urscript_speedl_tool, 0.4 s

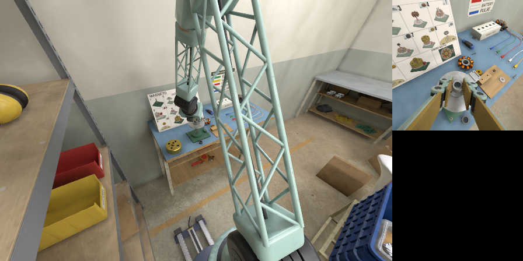R 1 581 825, 15 76 64, 97 0 -23, 28. Base. Camera 745, 0 64 77, 100 0 0

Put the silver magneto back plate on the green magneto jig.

speedl(in_tool([-0.046, 0.001, 0.056, 0.00, 0.00, 0.00]), a=5)
rq_move(253)
set_base([0.000, 0.000, 0.000])
